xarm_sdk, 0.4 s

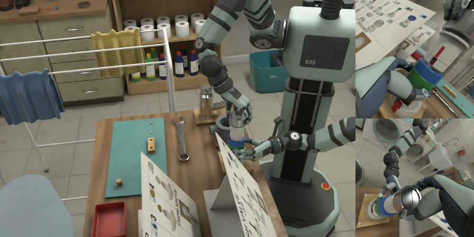R 408 -247 222, 0 0 -100, 26 97 0, 52, tips 12 5 105, 21 69 105, 5 69 105, -8 36 47. L 408 -244 90, -11 -99 -9, -99 12 -2, 51, tips 15 -8 105, 20 -72 107, 7 -71 105, -9 -37 47. Base. Camera 1326 -134 950, -74 -26 -62, -29 95 -6
right.set_servo_cartesian([408.1, -247.2, 221.6, -179.7, -0.1, 165.1])
right.set_gripper_position(548)
right.move_thumb(12.0, 4.5, 104.6)
right.move_index(20.7, 69.2, 105.4)
right.move_middle(5.2, 68.8, 105.0)
right.move_ring(-8.5, 36.5, 46.9)
left.set_servo_cartesian([407.7, -244.2, 89.6, -168.0, -84.9, -108.7])
left.set_gripper_position(542)
left.move_thumb(15.1, -7.6, 104.5)
left.move_index(20.1, -72.1, 107.4)
left.move_middle(6.7, -70.9, 104.7)
left.move_ring(-9.0, -36.8, 46.9)
base.move(0.0, 0.0, 0.0)

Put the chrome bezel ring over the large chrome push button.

right.set_servo_cartesian([409.9, -250.3, 219.0, -179.7, -0.2, 119.5])
right.set_gripper_position(392)
right.move_thumb(13.3, 16.8, 104.5)
right.move_index(19.8, 63.3, 105.5)
right.move_middle(5.1, 64.3, 104.4)
right.move_ring(-8.5, 36.6, 47.0)
left.set_servo_cartesian([409.0, -245.0, 80.7, -181.8, -84.7, -95.3])
left.set_gripper_position(388)
left.move_thumb(16.0, -47.5, 92.6)
left.move_index(18.4, -61.9, 107.0)
left.move_middle(4.4, -49.1, 99.2)
left.move_ring(-8.8, -36.8, 47.1)
base.move(0.1, 0.1, 0.0)
